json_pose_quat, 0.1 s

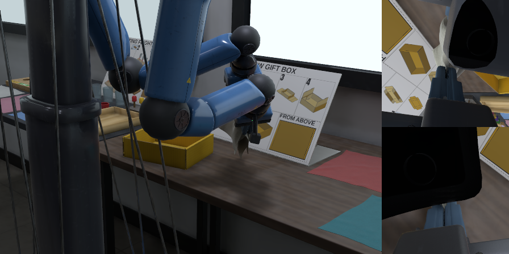R 409 -95 144, 53 53 -66, 77 -63 11, 6. L 448 -44 202, 40 32 -86, -77 63 -12, 2. Base. Camera -687 -894 553, 70 65 -29, 68 -73 1
{"right": {"position": [0.409, -0.095, 0.144], "rotation": [0.128, -0.813, -0.411, -0.391], "gripper": 0.006}, "left": {"position": [0.448, -0.044, 0.202], "rotation": [0.258, -0.426, 0.865, 0.059], "gripper": 0.002}, "base": [0.000, 0.000, 0.000]}

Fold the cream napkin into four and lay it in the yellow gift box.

{"right": {"gripper": 0.000}, "left": {"gripper": 0.004}}
